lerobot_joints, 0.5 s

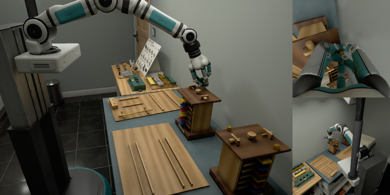R joints 0 63 56 -9 37 53, 871 -22 249, 41 -9 -91, 60 -72 34, 14, tips 0 -15 145, 12 -5 149, -10 -13 117, -8 10 149, -15 -5 145. Torso joints 927. Base. Camera 592 -1014 647, -2 90 -44, 100 2 -1
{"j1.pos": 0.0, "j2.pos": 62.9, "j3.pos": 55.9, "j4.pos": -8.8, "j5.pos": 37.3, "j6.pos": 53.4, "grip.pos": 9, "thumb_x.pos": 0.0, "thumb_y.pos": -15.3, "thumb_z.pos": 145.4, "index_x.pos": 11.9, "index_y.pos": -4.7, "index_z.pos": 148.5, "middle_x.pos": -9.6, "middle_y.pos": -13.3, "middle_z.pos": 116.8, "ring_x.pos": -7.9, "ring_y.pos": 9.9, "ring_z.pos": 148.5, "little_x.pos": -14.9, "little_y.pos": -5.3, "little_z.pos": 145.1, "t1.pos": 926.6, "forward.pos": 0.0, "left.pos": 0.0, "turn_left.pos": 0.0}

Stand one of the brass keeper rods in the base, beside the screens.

{"j1.pos": 0.0, "j2.pos": 63.3, "j3.pos": 55.5, "j4.pos": -8.8, "j5.pos": 37.2, "j6.pos": 53.4, "grip.pos": 0, "thumb_x.pos": 0.0, "thumb_y.pos": -12.5, "thumb_z.pos": 144.0, "index_x.pos": -4.7, "index_y.pos": 2.6, "index_z.pos": 137.8, "middle_x.pos": -9.7, "middle_y.pos": -13.6, "middle_z.pos": 117.3, "ring_x.pos": 5.7, "ring_y.pos": -4.7, "ring_z.pos": 136.7, "little_x.pos": -13.7, "little_y.pos": -4.9, "little_z.pos": 144.8, "t1.pos": 926.6, "forward.pos": 0.0, "left.pos": 0.0, "turn_left.pos": 0.0}
